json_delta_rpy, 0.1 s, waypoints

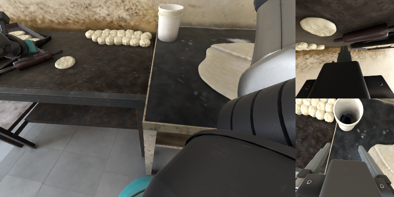R 415 -464 1042, 32 -21 -92, -58 -81 -2, 80. L 734 13 854, 81 -27 -53, 31 95 -1, 0. Camera 71 -48 1108, 51 -41 -76, -62 -78 0

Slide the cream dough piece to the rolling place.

{"right": {"position": {"x": 0.1, "y": -0.1, "z": -1.1}}, "left": {"position": {"x": 0.1, "y": -0.2, "z": -1.2}, "rotation": {"roll": 0.0, "pitch": 0.1, "yaw": 0.0}}}
